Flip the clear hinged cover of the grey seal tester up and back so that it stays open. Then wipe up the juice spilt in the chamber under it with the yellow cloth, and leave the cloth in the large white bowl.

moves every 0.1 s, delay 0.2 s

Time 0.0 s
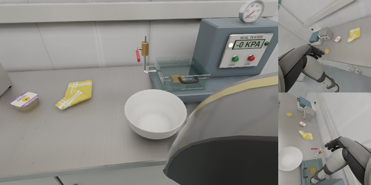C537 R544476345500600500419500559081t513490603i518589604m503590605r489590602l476588586e597489292 L462498273500600500580500441081t513510603i518411604m503410605r489410602l476412586e421474210

hold
R500505502500501500500t500503501i500497501m500496500r500496500l500497501
R500513504500503500500t500507501i500493501m500493500r500493500l500495503
R500525508501505501500t500510501i500490501m500490500r500490500l500493504
R499536511501508501500t500511500i500489500m500489500r500490500l500494503
R499542514501510501500t500511500i500490500m500489500r500489500l501494503e514523496
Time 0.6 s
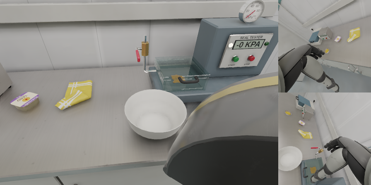C537 R544480347500600500421500562077t513494604i518583606m503585605r490585602l476584588e598491292 L462498273500600500580500441081t513510603i518411604m503410605r489410602l476412586e421474210

R499545514501510501500t500511500i500490500m500489500r500489500l501493502e514522493
R500547514502510501500t500511500i500490500m500489500r500489500l500491502e513521493
R500547515502510500500t500502500i500501500m500499500r500495500l500492501e511519492
R499547515501511500500t500511499i500496500m500498500r500495500l499494499
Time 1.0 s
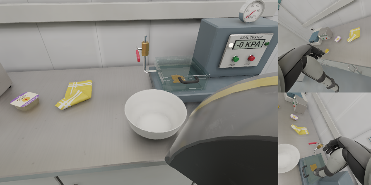C537 R543499353498600502431497572050t513508605i518570606m503571605r490571602l477575592e604501291 L462498273500600500580500441081t513510603i518411604m503410605r489410602l476412586e421474210

R499547515501511501500t500500499i500498500m500498500r500499500l499505499
R500547514502510501500t500503500i500496500m500495500r500496500l500503498
R500547514502510501500i500498500m500497500l500500499
R499547515501511501500t501514498i500492499m500497499r500498500l500494499
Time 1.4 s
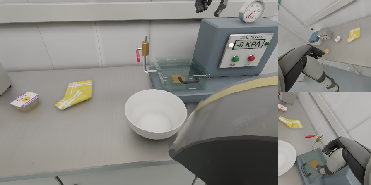C537 R543520359498600504444495583039t513514604i518566606m503567605r490566602l477570593e608508288 L462498273500600500580500441081t513510603i518411604m503410605r489410602l476412586e422474210

R499547515501511501500t500501500i500498500m500498500l500502500
R499547514501510500500t500504500i500497500m500498500l500500499
R500546514502510500500t499495501i500501500l500497500
R499544514502510501500l500497500
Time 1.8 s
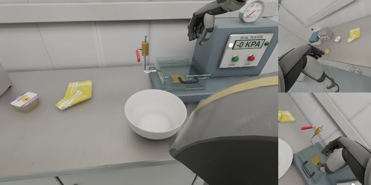C537 R543541366497600507458493590030t513520604i518562605m503563605r490563602l477569592e609510286 L462498273500600500580500441081t513510603i518411604m503410605r489410602l476412586e421474210

R499540513501509501500t500497500i500501500l500498500e498506513
R500531510501507501500l500499500
R500520506501504500500
R500510503501502500500
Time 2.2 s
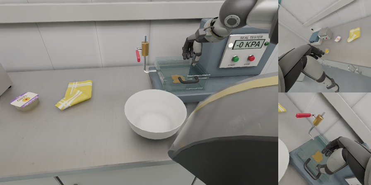C537 R542561372497600509472491596033t512516604i518562605m503562605r490563602l477565592e608511291 L462498273500600500580500441081t513510603i518411604m503410605r489410602l476412586e421474209

R499504501500501500500
hold
hold
R501499500501500500500
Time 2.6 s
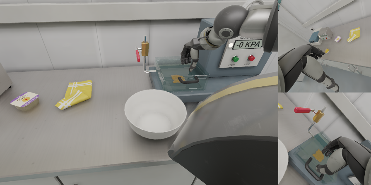C537 R542564373497600509474490596034t513516604i518562605m503562605r490563602l477565592e607512293 L462498273500600500580500441081t513510603i518411604m503410605r489410602l476412586e421474210

R502501498503501501500
R502505496506502501500
R503508493511502502500
R504510491514503503500
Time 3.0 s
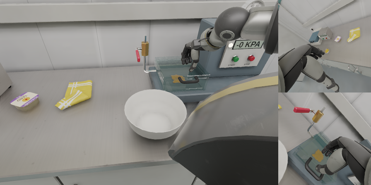C537 R543564372497599514475485596034t513516604i518562605m503562605r490563602l477565592e608513291 L462498273500600500580500441081t513510603i518411604m503410605r489410602l476412586e421474210

R505511489516503504500
R504512489517503504500
R504513490517503503500
R504513491516503503500
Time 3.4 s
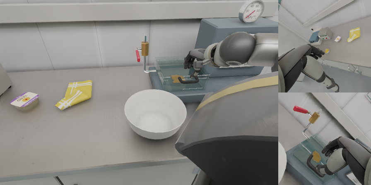C537 R544569369493593537481462591034t513516604i518562605m503562605r490563602l477565592e613524282 L462498273500600500580500441081t513510603i518411604m503410605r489410602l476412586e421474210

R503513494513503503500
R502513498510502502500t500501500i500498500m500498500r500498500l500499500
R500515504506501501500t500504500i500495500m500495500r500495500l500495500e498521498
R499516508503500500500i500495500r500495500e498507508
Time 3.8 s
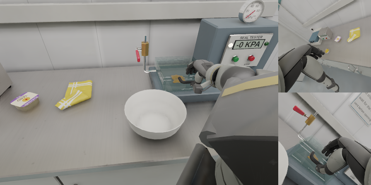C537 R546574366490583555487444582033t513516604i518562605m503562605r490563602l477565592e615542274 L462498273500600500580500441081t513510603i518411604m503410605r489410602l476412586e421474210

R498513509t500504500i500495500m500495500r500495500l500495500e498502511
R499510507t500504500i500495500m500495500r500495500l500495500
R500506504i500495500m500495500r500495500l500495500
Rt500504500i500494500m500495500r500495500l500495500
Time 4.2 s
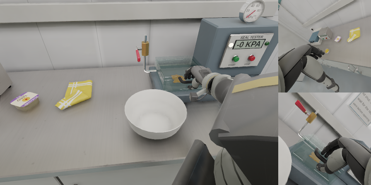C537 R545580369490581558487442580024t513520604i518557605m503557605r490557602l477559592e614544276 L462497273500600500580500441081t513510603i518411604m503410605r489410602l476412586e421474210

Rt500504500i500494500m500495500r500495500l500494500
R500499499t500504500i500494500m500495500r500495500l500494500
R500495500t500504500i500494500m500495500r500494500l500494500
R500489501t500504500i500494500m500495500r500494500l501494500
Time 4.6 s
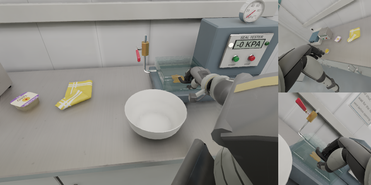C537 R545580370490581557487442580012t513525604i518549606m503550605r490550602l476551592e614545277 L462497273500600500580500441081t513510603i518411604m503410605r489410602l476412586e422474210

R499481502499501500500t500504500i500494499m500495500r500494500l501494500
R499473503t500503499i500496499r500495500
R500466505499501500500t501518495i499493497m500498498r500495500l500495500
R500462507498501499500t503531488i499488494m500496497
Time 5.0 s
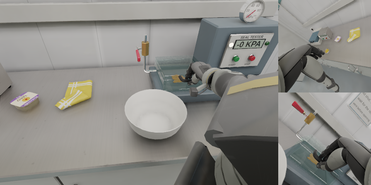C537 R545573371491582556487443581010t512521606i518543605m503544605r490543603l477544592e614539278 L462497273500600500580500441081t513510603i518411604m503410605r489410602l476412586e422473210

R499461511498501499500t504540481i499485491m500494495
R498462515499501500500t504538482i498484491m500495497r501494497
R498463518499501500500r501493496e496482514
R497465521499501500500t504536483
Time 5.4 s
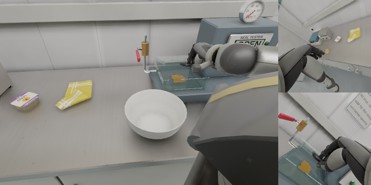C537 R545559374492584554488445583005t513524605i518541604m503542603r489542603l477541592e614530281 L462497273500600500580500441081t513510603i518411604m503410605r489410602l476412586e421474210

R497467523499501500500
R497469525498501500500r502494497
R497471528498501500500
R496472530499501500500
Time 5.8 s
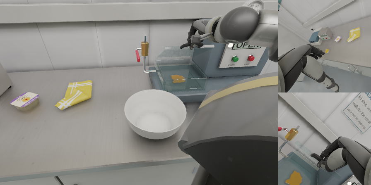C537 R544544382493585552489447584004t512525605i518541604m503542603r488541603l477541592e611522288 L462498273500600500580500441081t513510603i518411604m503410605r489410602l476412586e421474210

R496475532499502500500t504534484r502493496
R496477533
R496480535499501500500
R496482536498501500500r503492496l501498499e483504532
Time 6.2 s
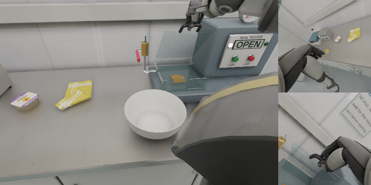C537 R542533394494586550490450586002t512526604i518540604m503542603r489541602l477541592e607517298 L462498273500600500580500441081t513510603i518411604m503410605r489410602l476412586e421474210

R495485537498502500500
R495487539
R495490539499501500500t504531485m501496498r501494497
R495492539498501500500i499487493
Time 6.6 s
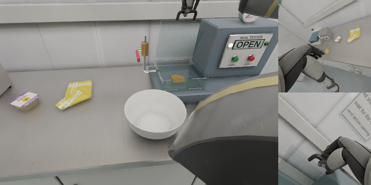C537 R540524411496588547491452587000t512528604i517539603m503541603r491540602l476542592e597518314 L462498273500600500580500441081t513510603i518411604m503410605r489410602l476412586e421474210

R495495536498502501500t505530486
R495498531i499487493l502496498
R497499522
R498499515500501500500t504522491i500490495m500498499r500496498l502496499
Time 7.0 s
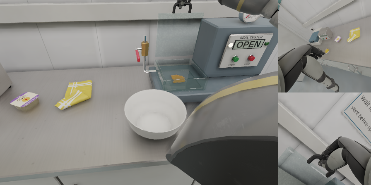C537 R539522424496589545492455589000t512528604i517539603m504540602r491540602l476543593e589522324 L462498273500600500580500441081t513510603i518411604m503410605r489410602l476412586e421474210

R498499508t501508498i500497499m500499500r500499499l500499500
Rt500499500i500501500m500501500r500501500l500501500
Rm500501500l500501500
Rt500500499i500501500m500502500r500501500l500502500
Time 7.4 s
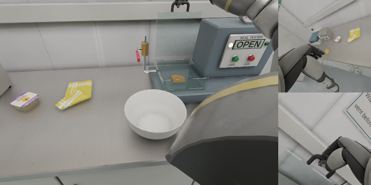C537 R538522430496589545492455589000t512528604i516539604m503540603r490540602l476544593e583526330 L462498273500600500580500441081t513510603i518411604m503410605r489410602l476412586e421474210

Rt500500499i500501500r500501500l500502500
Rt501498500i500503500m500503500r501503500l500503500
Rt501494500i500510501m500510501r500509500l501505500
Rt501490500i500515501m500512501r500512500l500511499
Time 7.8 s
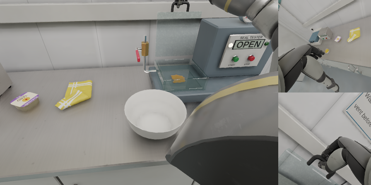C537 R538522430496589545492455589004t511525603i517541604m503542603r490542602l476546593e583526330 L462498273500600500580500441081t513510603i518411604m503410605r489410602l476412586e421474210

Rt501493501i501514502m500513502l500512499
Rt500498501i501509501r499510500l501507499
Rt500502500l500505500
Rt500503500l500503500
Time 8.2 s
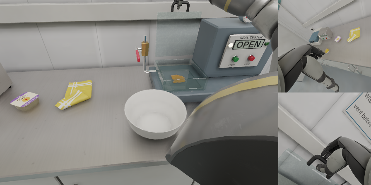C537 R538522430496589545492455589026t512517604i517556605m503555604r491553602l477557592e583526330 L462498273500600500580500441081t513510603i518411604m503410605r489410602l476412586e421474210

Ri500501500
R500499500
Rm500501500
hold
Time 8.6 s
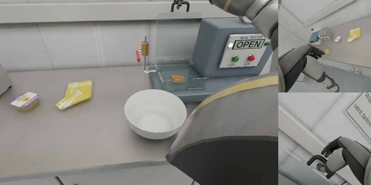C537 R538522430496589545492455589026t512520604i518558605m503558605r490559602l477561592e583526330 L462498273500600500580500441081t513510603i518411604m503410605r489410602l476412586e421474210

hold
R501492495t500497500i500504500m500504500r500504500l500503500
R499484489t500493500i500507500m500507500r500507500l500507500
R490485481500497500500t500490500i500510500m500510500r500510500l500509500
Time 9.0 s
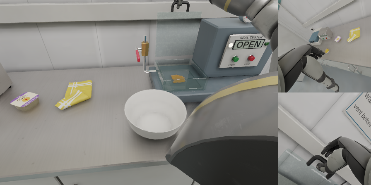C537 R538520429496589545492455589027t512519604i518559605m503559605r490560602l477562592e583526330 L462498273500600500580500441081t513510603i518411604m503410605r489410602l476412586e421474210

R478492475500493500500t500489500i500511500m500511500r500511500l500511500
R468503472500489500500t500488500i500511500m500511500r500511500l500510499
R461512471499487500500t500488500i500511500m500511500r500511500l500509498
R459516471499486500500t500488500i500511500m500511500r500511500l500509496
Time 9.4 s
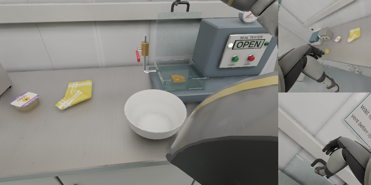C537 R532516421493589545486455588049t512509604i518570606m503571605r490571602l477573592e585525329 L462498273500600500580500441081t513510603i518411604m503410605r489410602l476412586e421474210

R458516471499485500500t500489499i500508500m500511500r500509500
R458516471499485500500t500490499i500509499m500511500r500510500l500506497
R457516472499486500500i500507499m500507500l500506497
R457518474498488499500
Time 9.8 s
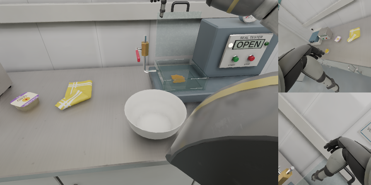C537 R513523408484590541467456583077t512495604i518583606m503584605r490584602l477581589e587523326 L462498273500600500580500441081t513510603i518411604m503410605r489410602l476412586e421474210

R457520476497490499500l499505497
R456523479497493500500
R456525482497496500500
R456528485496499499500l499502499
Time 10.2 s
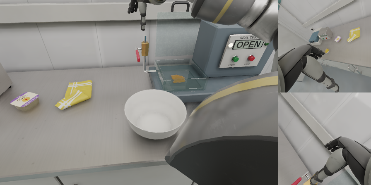C537 R494532396478591535453459578081t512490603i518588605m503589605r490590602l477586587e584525330 L462498273500600500580500441081t513510603i518411604m503410605r489410602l476412586e421474210

R457530488495501499500
R457532492495504499500e460525520
R458533495495507498500e456524518
R458534497494509498500
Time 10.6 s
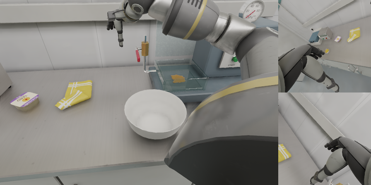C537 R475544390479593529452464580081t512490603i518588605m503589605r490590602l476587586e571535338 L462498273500600500580500441081t513510603i518411604m503410605r489410602l476412586e421474210

R459536498494511498500
R460536499494511498500
R460536499494511498500
R459536499494511498500
